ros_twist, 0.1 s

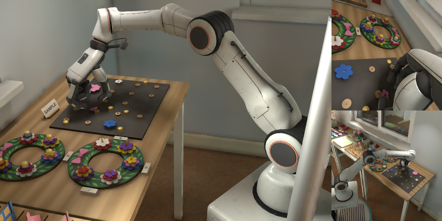R 707 196 34, -10 -6 -99, 13 99 -8, 24, tips 24 35 155, 24 98 156, 8 61 105, -14 57 94, -30 55 84. Base. Camera -297 754 683, 64 -57 -52, -67 -74 -2

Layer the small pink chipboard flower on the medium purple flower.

twist: {linear: {x: 0.037, y: -0.009, z: -0.037}, angular: {x: -0.05, y: -0.04, z: 0.10}}
gripper: {position: 0.024}
thumb: {thumb_x: 0.000, thumb_y: 0.000, thumb_z: 0.000}
index: {index_x: 0.000, index_y: 0.000, index_z: 0.000}
middle: {middle_x: 0.000, middle_y: 0.000, middle_z: 0.000}
ring: {ring_x: 0.000, ring_y: 0.000, ring_z: 0.000}
little: {little_x: 0.000, little_y: 0.000, little_z: 0.000}
cmd_vel: {linear: {x: 0.000, y: 0.000}, angular: {z: 0.00}}
